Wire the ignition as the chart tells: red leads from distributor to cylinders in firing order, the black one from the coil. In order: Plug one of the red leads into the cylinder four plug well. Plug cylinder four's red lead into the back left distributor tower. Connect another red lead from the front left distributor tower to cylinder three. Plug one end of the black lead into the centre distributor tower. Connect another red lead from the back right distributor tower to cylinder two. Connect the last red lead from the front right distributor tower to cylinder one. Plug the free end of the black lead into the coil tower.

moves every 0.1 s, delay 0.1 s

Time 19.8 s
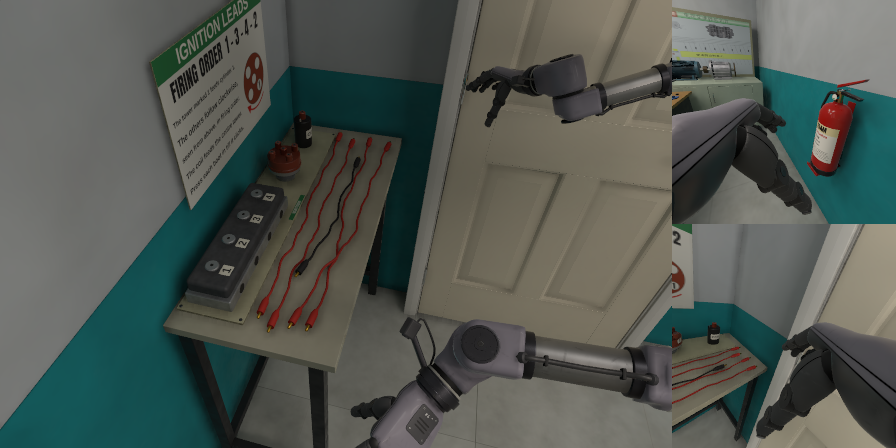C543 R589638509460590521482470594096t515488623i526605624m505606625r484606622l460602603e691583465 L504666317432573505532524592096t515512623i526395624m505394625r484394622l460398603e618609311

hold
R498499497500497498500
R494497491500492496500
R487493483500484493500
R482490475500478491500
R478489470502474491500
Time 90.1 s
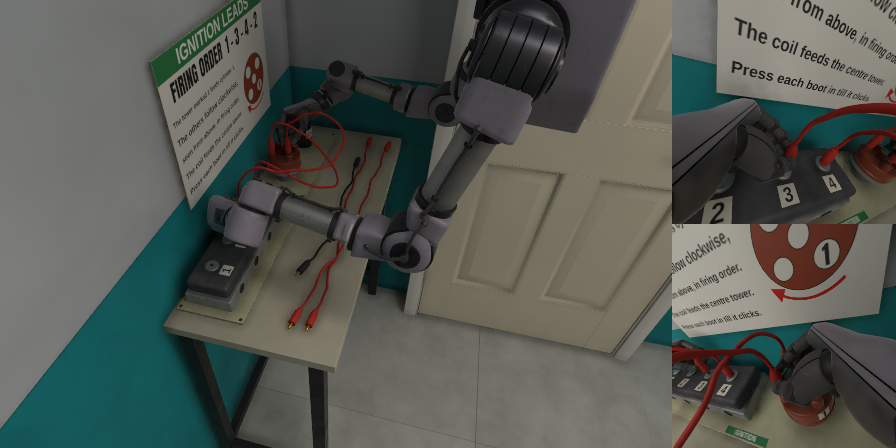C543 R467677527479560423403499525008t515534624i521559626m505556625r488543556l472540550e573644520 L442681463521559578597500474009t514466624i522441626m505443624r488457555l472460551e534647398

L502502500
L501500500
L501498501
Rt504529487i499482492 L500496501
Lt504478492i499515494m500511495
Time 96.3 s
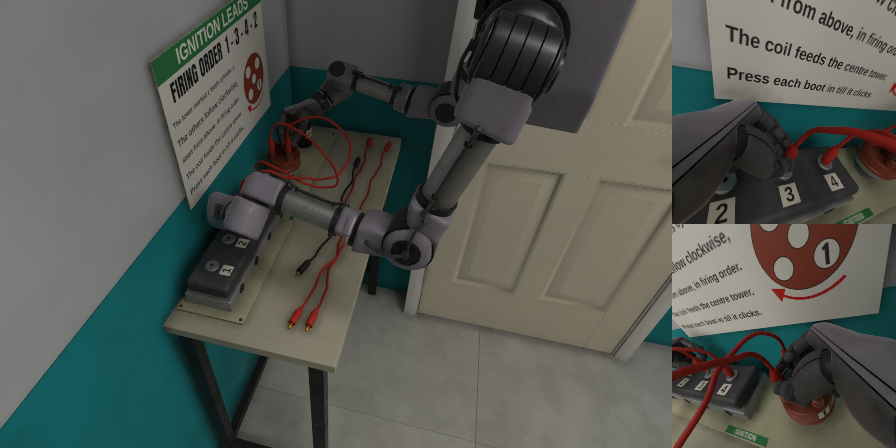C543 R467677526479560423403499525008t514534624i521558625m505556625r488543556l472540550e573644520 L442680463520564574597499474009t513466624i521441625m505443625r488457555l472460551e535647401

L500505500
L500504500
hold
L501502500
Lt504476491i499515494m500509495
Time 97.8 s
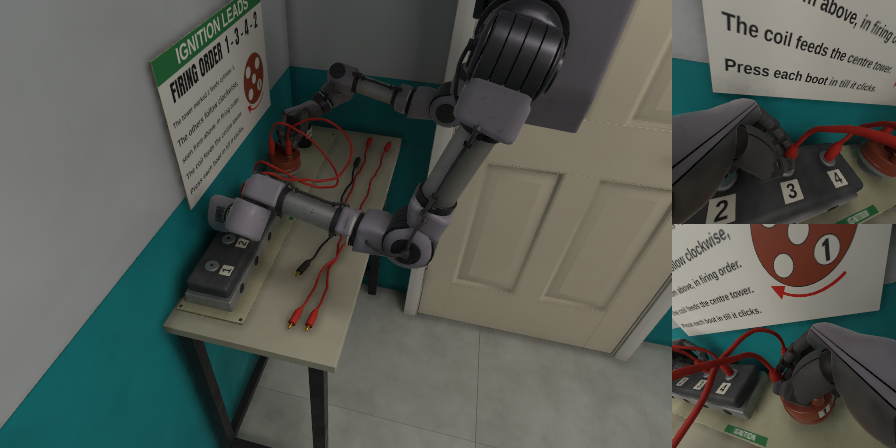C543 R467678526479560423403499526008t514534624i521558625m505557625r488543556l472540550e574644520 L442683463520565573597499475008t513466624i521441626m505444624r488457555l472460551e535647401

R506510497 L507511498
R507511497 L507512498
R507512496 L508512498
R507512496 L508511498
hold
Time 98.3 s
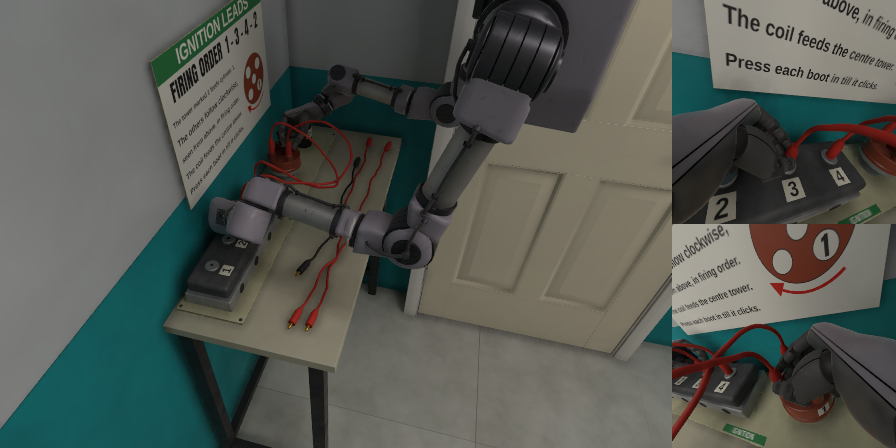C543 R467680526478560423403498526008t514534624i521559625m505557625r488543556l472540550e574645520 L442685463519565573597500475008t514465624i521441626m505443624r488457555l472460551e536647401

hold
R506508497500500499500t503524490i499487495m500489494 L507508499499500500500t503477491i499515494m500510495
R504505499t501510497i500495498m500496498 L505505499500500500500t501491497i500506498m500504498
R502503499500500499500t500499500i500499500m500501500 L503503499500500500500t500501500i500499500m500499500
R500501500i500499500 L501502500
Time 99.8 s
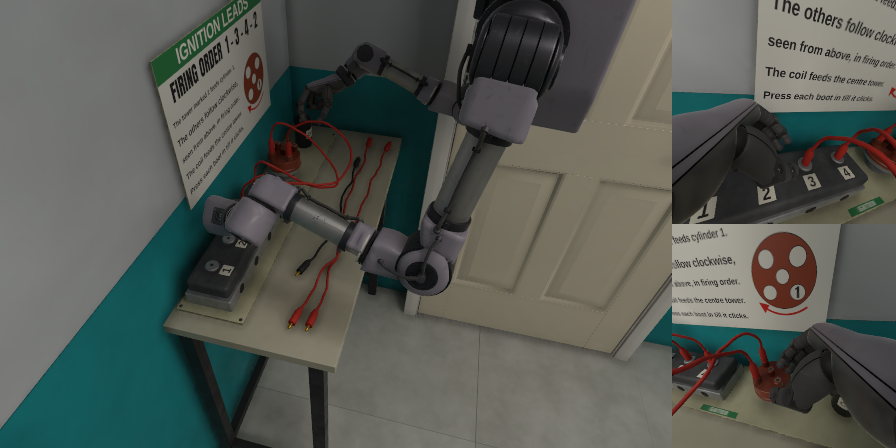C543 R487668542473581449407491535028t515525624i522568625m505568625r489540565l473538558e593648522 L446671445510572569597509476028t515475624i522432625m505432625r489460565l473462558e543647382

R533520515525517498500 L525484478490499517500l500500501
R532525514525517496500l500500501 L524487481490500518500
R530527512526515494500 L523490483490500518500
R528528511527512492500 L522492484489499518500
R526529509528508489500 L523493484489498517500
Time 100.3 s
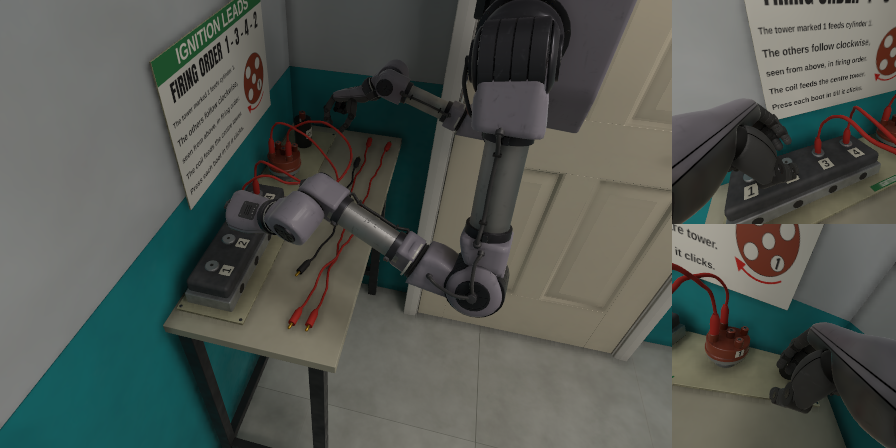C543 R503680551472596497417477551028t515525624i522568625m505568625r489540566l473538560e605650499 L458664434485583554590534474028t515475624i522432625m505432625r489460566l473462559e563646374

R525529509528504486500 L524493485489497517500
R521526507527499484500 L524494484489497517500
R520525507527496483500 L525494484488496517500
R517523505524493484500 L525495485488495515500
R515520504521491485500 L523495486489494512500
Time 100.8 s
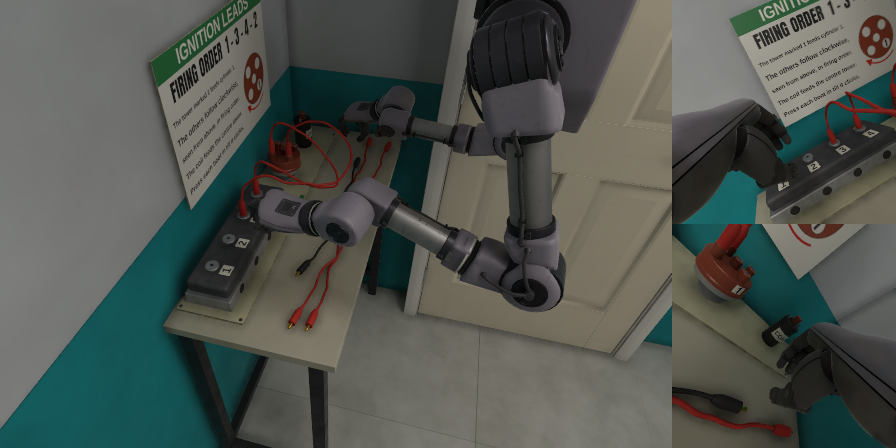C543 R515693557495591542410478539028t515525624i522568625m505568625r489540566l473538560e608649488 L470660425457584534579553470028t515475624i522432625m505432625r489460566l473462559e586643377

R512515505517492487500 L519495488490494510500
R509511503512494491500 L514496491493495507500
R504507502507496495500 L507499495496497504500
L502500498
hold
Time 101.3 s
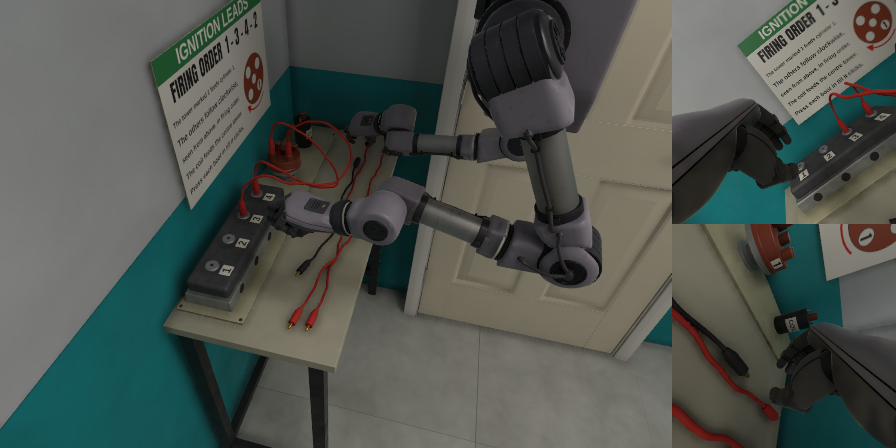C543 R519698559503581559405485526028t515525624i522568625m505568625r489540566l473538560e610649488 L475659420446581521575558469028t515475624i522432625m505432625r489460566l473462559e598640384

hold
B500501500
B499509500
B497523500
B496533500
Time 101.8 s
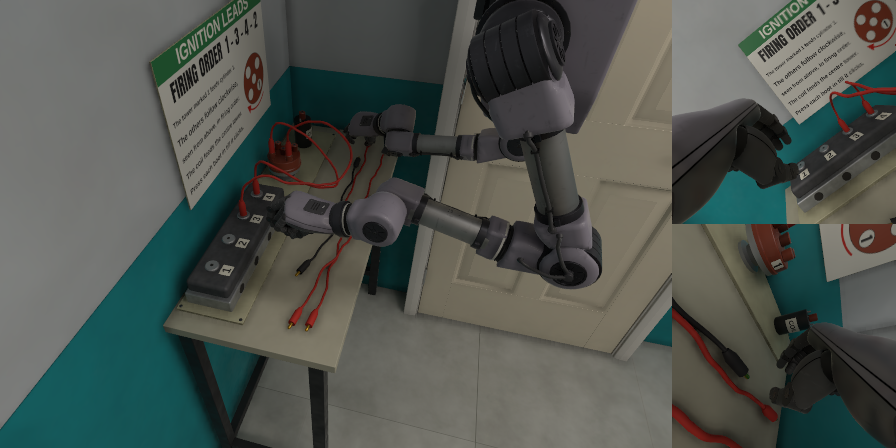C543 R518697557503581559405485526028t515525624i522568625m505568625r489540566l473538560e609649484 L475659418446581521576558469028t515475624i522432625m505432625r489460566l473462559e597640381

B496532500
R500500499 B497519500
hold
hold
hold
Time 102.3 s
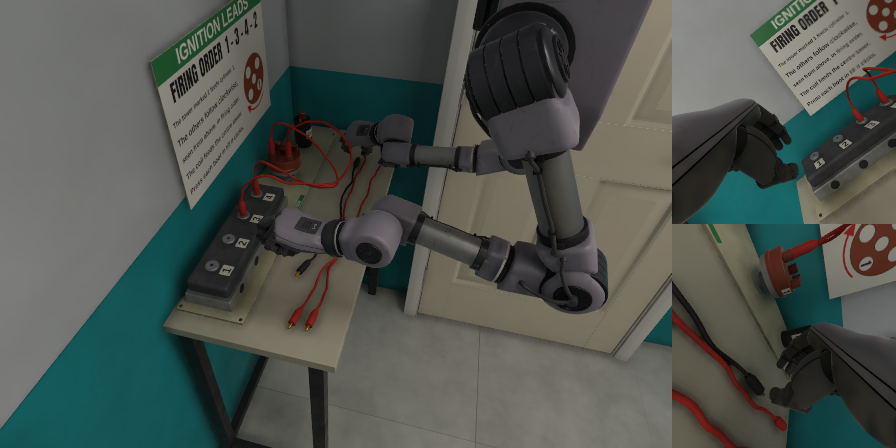C543 R516697547503581559405485526028t515525624i522568625m505568625r489540566l473538560e607648475 L472659408446582521576558469028t515475624i522432625m505432625r489460566l473462559e594640372

hold
hold
hold
hold
hold
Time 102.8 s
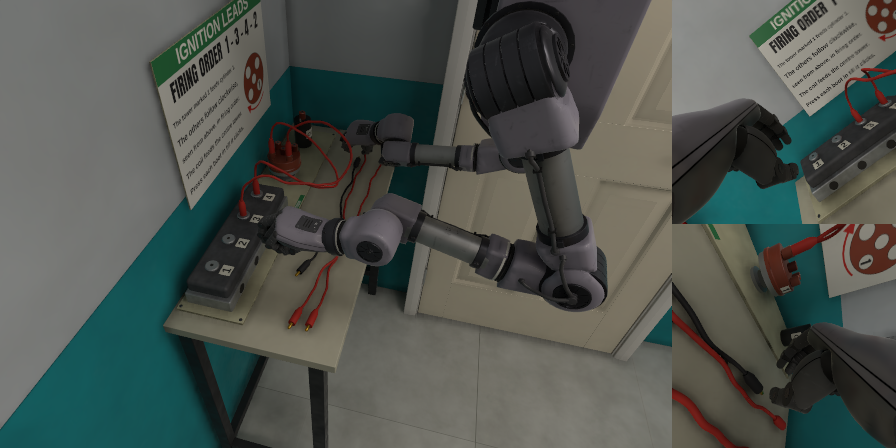C543 R516697547503581558405485526028t515525624i522568625m505568625r489540566l473538560e607648476 L472659409446582521576558469028t515475624i522432625m505432625r489460566l473462559e595640372

R500505500
R500510500
R500517500
R500521500
R501520500
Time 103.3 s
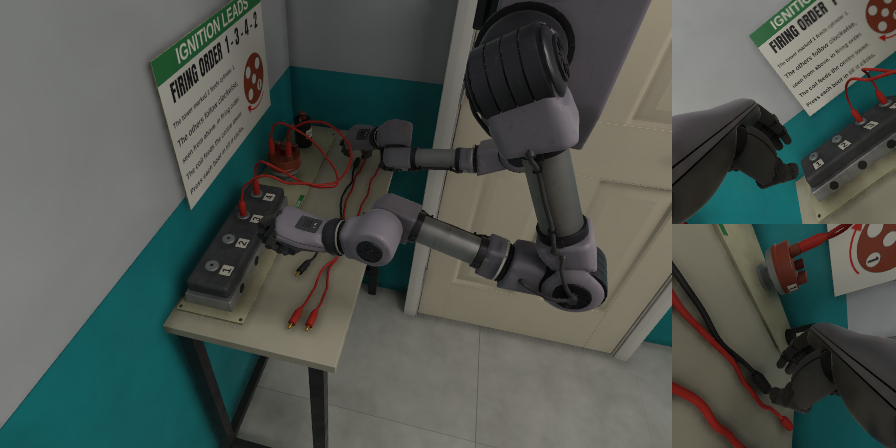C543 R516704547503581559405485526028t515525624i522568625m505568625r489540566l473538560e607649478 L472659408446582521576558469028t515475624i522432625m505432625r489460566l473462559e595640372

R501516499
R500511499
R500507500
hold
R501503501t502501500
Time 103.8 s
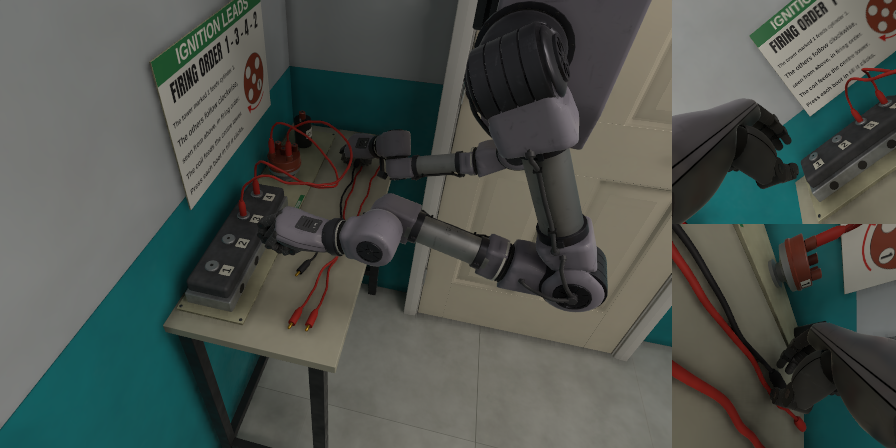C543 R516708547503581559405485526028t513525624i522568625m505568625r489540566l473538560e607649480 L472659408446582521576558469028t515475624i522432625m505432625r489460566l473462559e595640372

hold
Rt503500501
Rt502500501i500498500m500499500
Rt502503501i500495500m500496501
Rt502504500i500495500m500496500
Rt502505500i499495500m500495500
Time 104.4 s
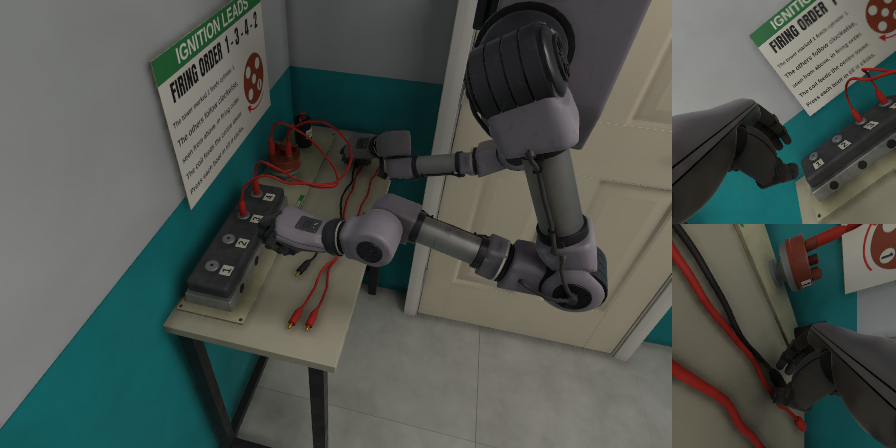C543 R516708547503581558405485526024t513526624i522565625m505566626r489540566l473538560e607649480 L472659408446582521576558469028t515475624i522432625m505432625r489460566l473462559e595640372

Rt502505500i499495500m500495500
Rt502505500i499495500m500495500
Rt502505500i499494500m500495500
Rt502506500i499494500m500495500
Rt503501500i500499500m500495500
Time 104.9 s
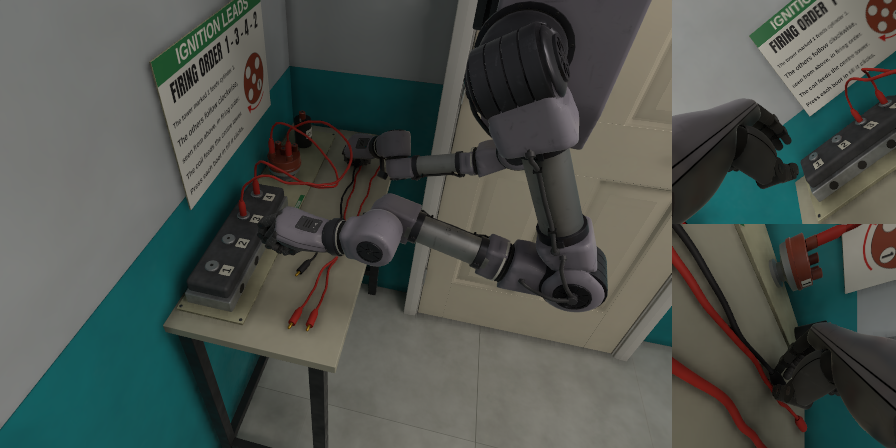C543 R516708547503581559405485526012t512530625i521558626m505557625r489540566l473538560e607649480 L472659408446582521576558469028t515475624i522432625m505432625r489460566l473462559e595640372

Ri500500499m500495500
Rt503503500i500498499m500499500
Rt504515496i499490497m500495497r500500499l500500499
Rt505526491i499485495m500490494r500500497l500500497
Rt506534486i498481493m500486492
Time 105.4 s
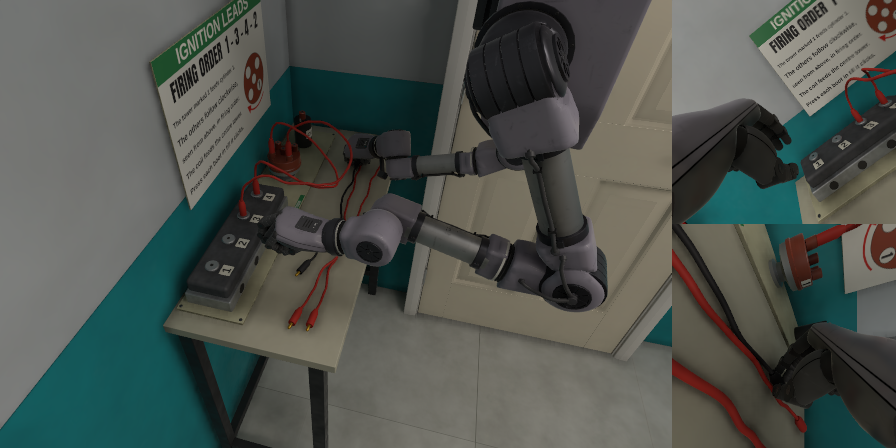C543 R516708547503581559405485526009t512532624i521557626m505555625r489540564l473538558e607649480 L472659408446582521576558469028t515475624i522432625m505432625r489460566l473462559e595640372

Rr500500497l500500498
Rr500500497l500500498
Rt507532486i498481491m500485491l500500498
Rt507532486m500484491r500500497l500500498
hold
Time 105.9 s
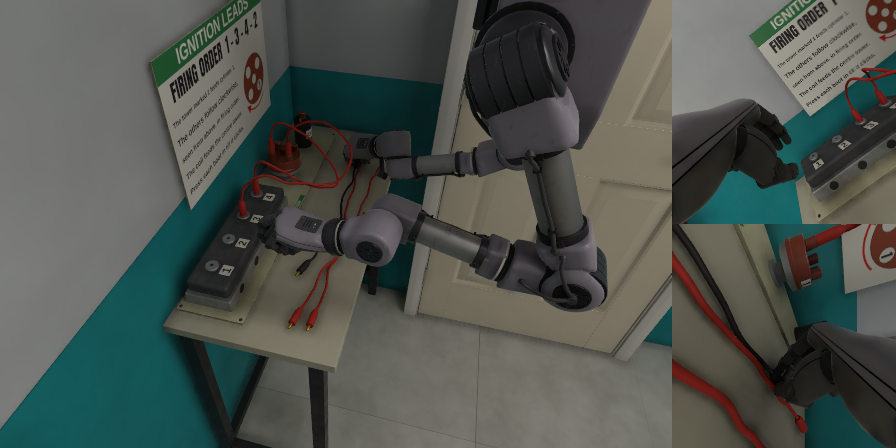C543 R516709547503581558405484526007t511533624i521557626m505555626r489540559l473538554e607649480 L472659408446582521576558469028t515475624i522432625m505432625r489460566l473462559e595640372

Ri498480492r500501497l500501498
R501500500499499500500
R501493500
R499482502498501501500t507532486r500501499l500501498
R489465506495504503500
R476453510491505505500
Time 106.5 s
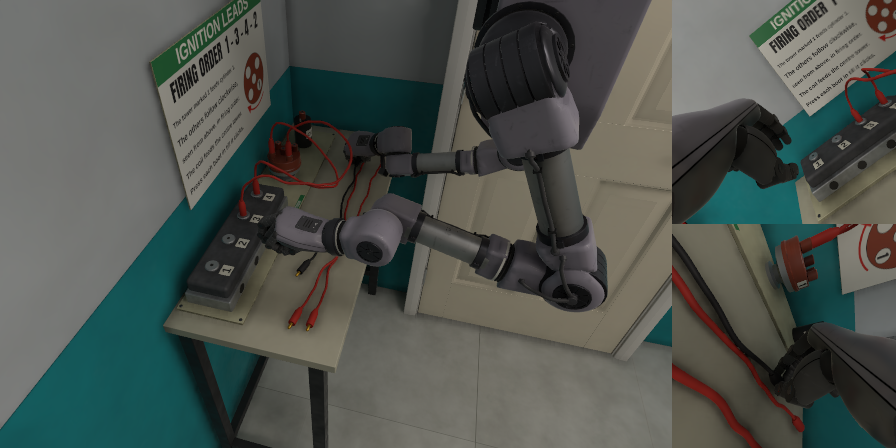C543 R516705547502582557405484526007t511533624i521556626m505555626r488541557l473539552e607649479 L472659408446582521576558469028t515475624i522432625m505432625r489460566l473462559e595640372

R462449515487504507500
R454452519486503507500
R450453521486501505500
R450454521486498503500
R451456518485493502500
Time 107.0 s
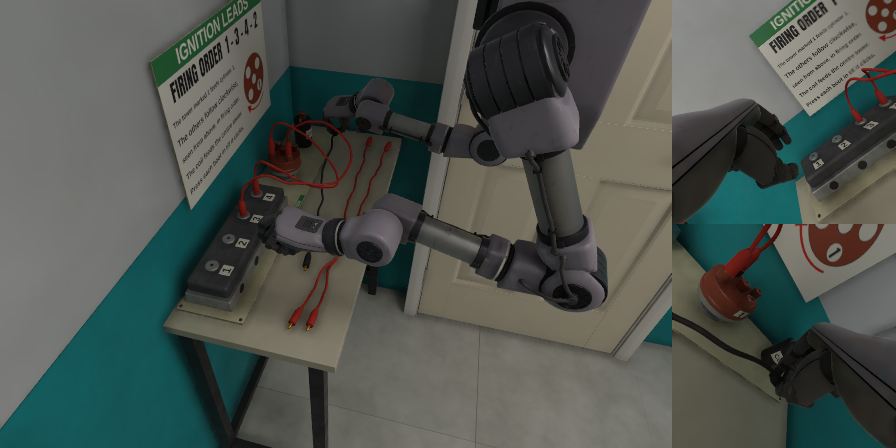C543 R494679555495593536408482535007t510534624i521556626m505555626r488542556l472539551e584650491 L472659408446582521576558469028t515475624i522432625m505432625r489460566l473462559e595640372

R452459515482490502500
R461471505478490505500
R470482494472491508500
R480495486469492508500
R484500483468494507500t506521491r500501499l500501500
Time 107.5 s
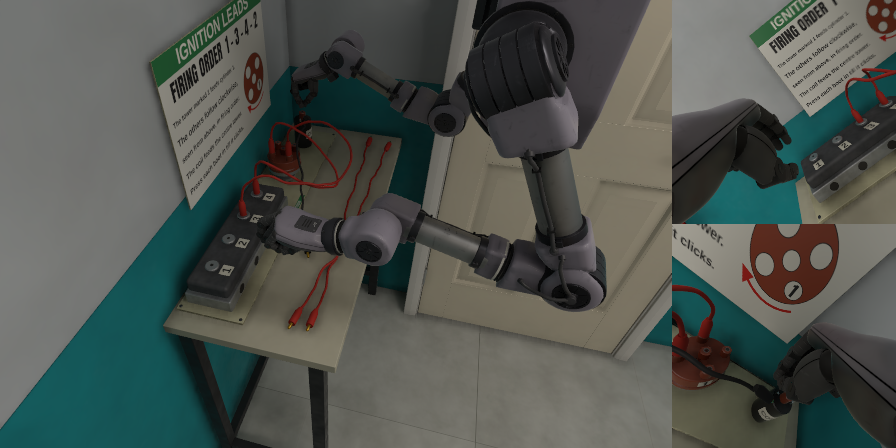C543 R474665557486599503405486527000t512544621i520548624m505551623r488542556l472539551e570644510 L472659409446581521575558469028t515475624i522432625m505432625r489460566l473462559e595640372

R500500501501500500500t503493504i500503502m500502502r500498510l501498508
Rt503497504m500500502
Rt503500502
Rt502507498i500495498m500496498r500500502
Rt503518493i499490496m500491495r500501498l500501498
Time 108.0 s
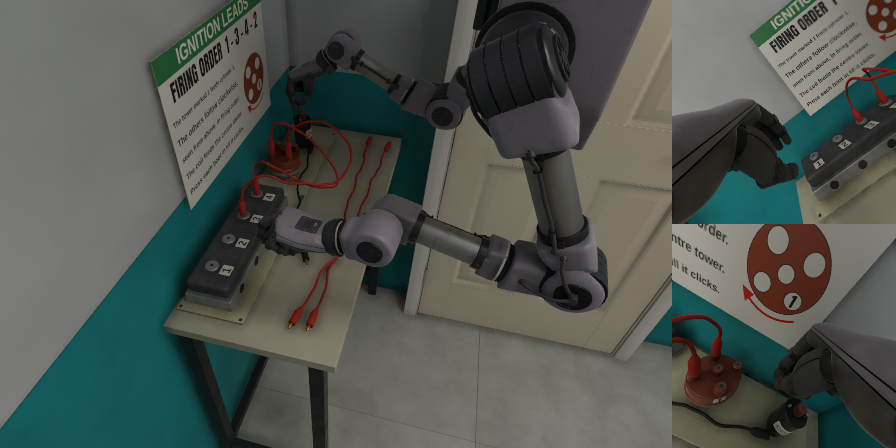C543 R472664555484598491404486525000t514541625i521552626m505551626r489540566l473537559e570643514 L472659408446582521576558469028t515475624i522432625m505432625r489460566l473462559e595640372

R501501499t504528486i499485493m500486492r500500497l500500497
Rt505529485i499484492m500486492
R503503500504500500500t504522489i499489494m500492494
R506507500509500500500t502503497i500502499m500505499r500500501l500500502
R510513498515500500500t501485501i501514501m500516501r500500503l500500503
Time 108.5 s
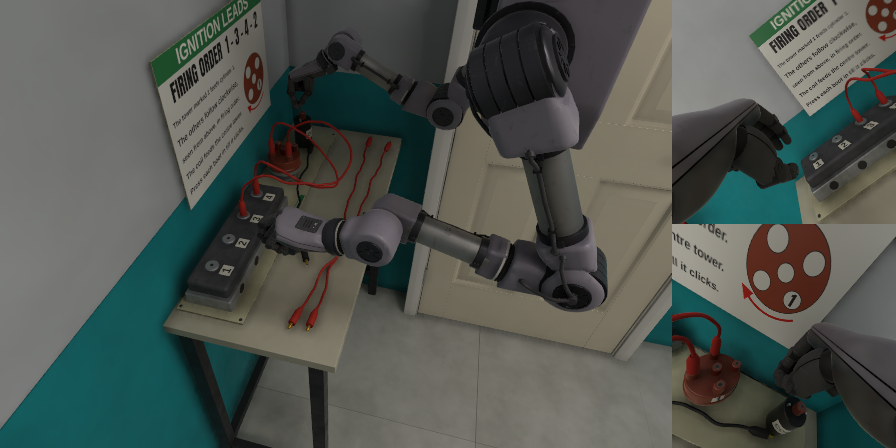C543 R473665555484599495404485525000t514545623i521551625m505549624r489540563l473537556e571644512 L472659409446582521576558469028t515475624i522432625m505432625r489460566l473462559e595640372

R514517498521500499500t501481502i501512500m500518502l500500503
R516523498524499497500i501513500
R516527499525499496500
R513534501525499494500
R509541502524499494500
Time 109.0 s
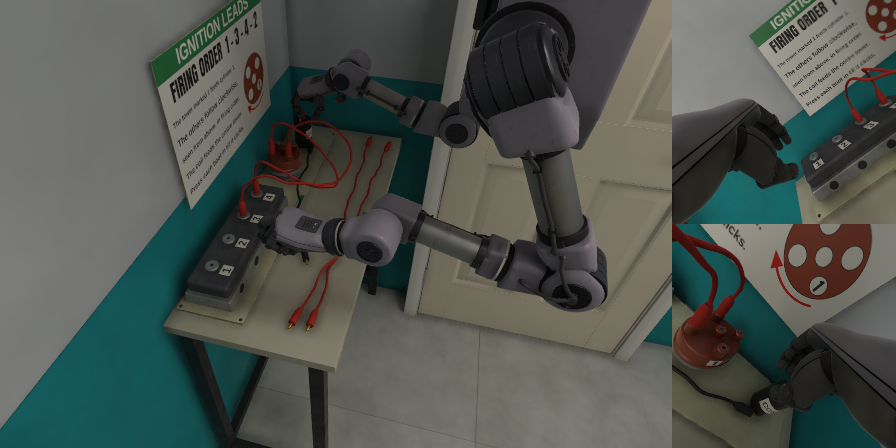C543 R481676556487594532403481517027t515526624i522568625m505568625r489540566l473537559e578648496 L472659408446582521576558469028t515475624i522432625m505432625r489460566l473462559e595640372

R504543503520498495500
R501538503515497496500
R499530504510497498500
R499522503506497499500
R500511502503498499500
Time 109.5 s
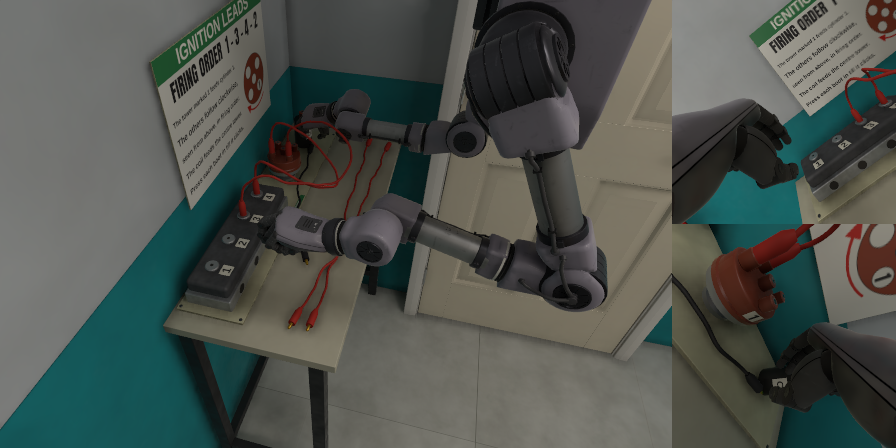C543 R482693559492582556402484509028t515526624i522568625m505568626r489540566l473537560e579649492 L472659408446582521576558469028t515475624i522432625m505432625r489460566l473462559e595640372

R500504501
hold
hold
R499505503
R498510506500501501500
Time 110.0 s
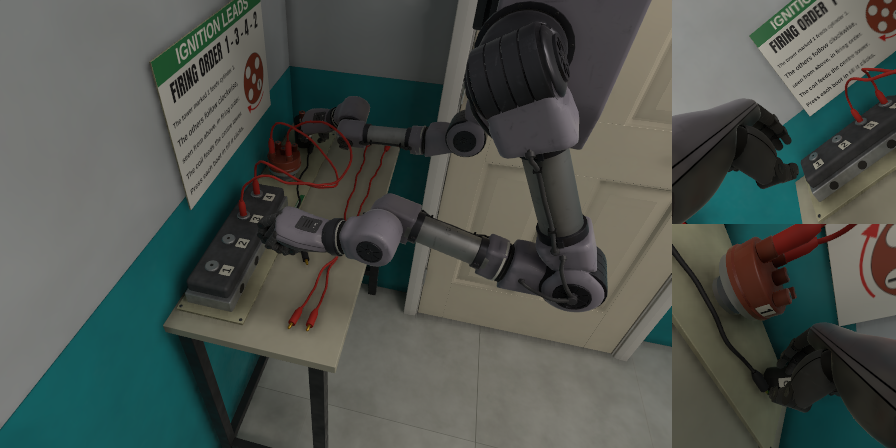C543 R482696559492581558401485506028t515526624i522568625m505568626r489540566l473537560e579649492 L472659408446582521576558469028t515475624i522432625m505432625r489460566l473462559e595640372

R497516508
R498520508500501500500
R499520506
R499517502
R500512500
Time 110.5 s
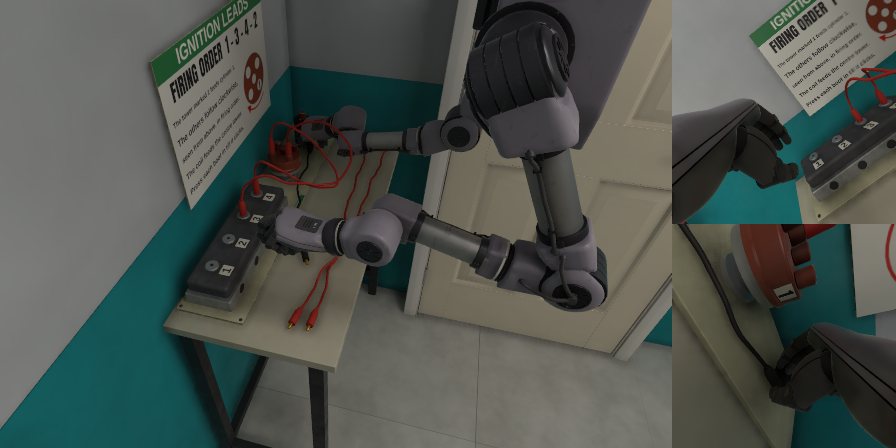C543 R481704563492581558401485508028t515526624i522568625m505568626r489540566l473537560e577648497 L472659408446582521576558469028t515475624i522432625m505432625r489460566l473462559e595640372

R501508499
R500504500
hold
Rt502499500
hold
Rt502502500i500499500m500498500
Rt502504500i500496500m500494500
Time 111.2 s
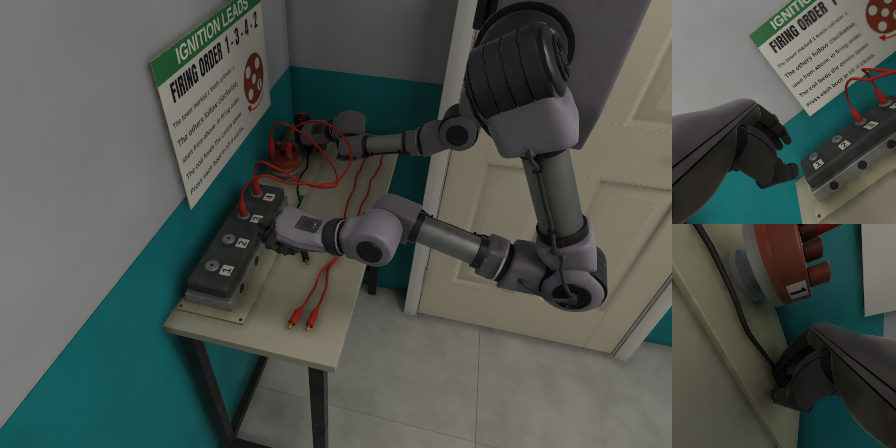C543 R481707563492581559401485508028t513525624i522568625m505568626r489540566l473537560e576648498 L472659408446582521576558469028t515475624i522432625m505432625r489460566l473462559e595640372

hold
Rt502504500i500496500m500494499
Rt502504500i500495500m500494499
Rt502504500m500495500
Rt502504500i500495500m500501500
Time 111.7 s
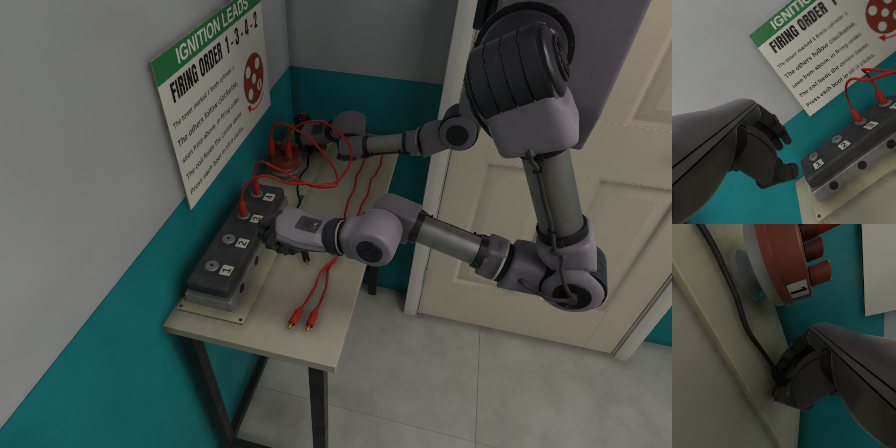C543 R481707563492581558401485508016t513530624i522563625m505559625r489540566l473537560e576648498 L472659408446582521576558469028t515475624i522432625m505432625r489460566l473462559e595640372

R502501500500500500500t502504500i500495500
Rt502504500i500499500
R502502500t502509497i500494497m500494498r500500499l500500499
Rt503520493i499488495m500488496r500500497l500500497
Rt504528488i499482493m500485494
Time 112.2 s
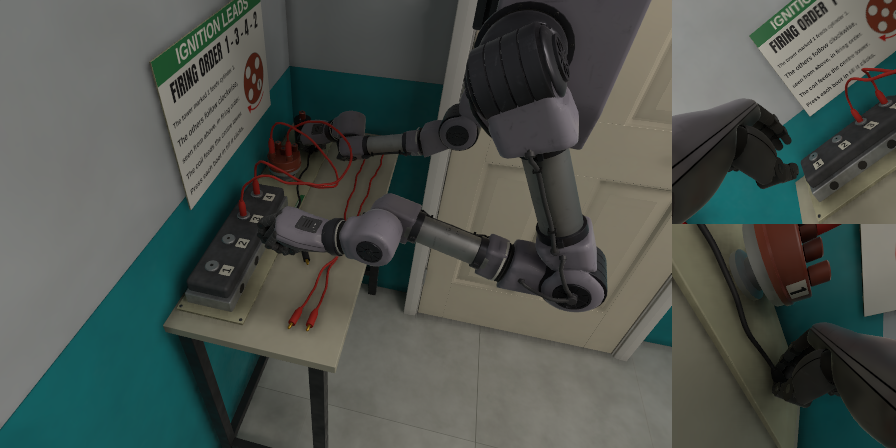C543 R481707563492581559401484508012t514533624i522562626m505559625r489540566l473537559e576648498 L472659408446582521576558469028t515475624i522432625m505432625r489460566l473462559e595640372

Rm500487494r500500497l500500497
Rm500486493r500500497l500500498
Rl500500498
Rr500500497l500500498
hold
